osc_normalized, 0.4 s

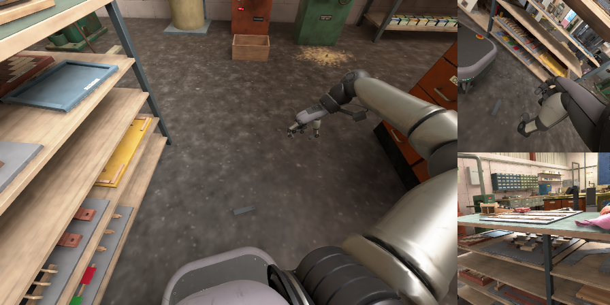R 437 -343 527, -21 7 -97, 29 96 1, 29, tips 13 11 93, 13 68 94, 6 36 62, -8 34 55. Base. Head -14 53. Camera 123 -20 957, 59 -15 -80, -25 -97 0

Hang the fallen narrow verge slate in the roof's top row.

[-0.015, 0.131, -0.362, -0.031, -0.070, -0.402, 0.37, 0.002, 0.024, -0.017, 0.000, -0.015, -0.012, 0.000, 0.000, 0.000, 0.000, 0.000, 0.000, 0.000, 0.000, 0.000, 0.000, 0.000]
